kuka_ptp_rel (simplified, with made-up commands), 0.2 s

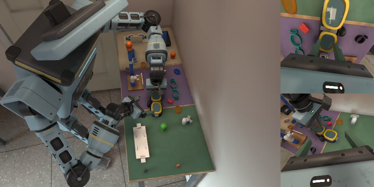R joints 54 31 -64 129 23 -58 25, 397 25 144, 47 68 -57, 83 -56 0, 110. L joints 93 39 -97 110 70 -78 0, 422 162 59, 1 0 -100, -96 -28 -1, 43. Torso joints 452. Base. Camera 577 -541 1122, -19 53 -83, 96 29 -3

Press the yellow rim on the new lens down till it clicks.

R: PTP_REL {A1 0.02, A2 -0.01, A3 0.01, A4 -0.05, A5 0.05, A6 0.03, A7 -0.02}
L: PTP_REL {A1 -0.86, A2 -0.31, A3 -0.32, A4 -0.86, A5 -0.81, A6 0.72, A7 -0.25}
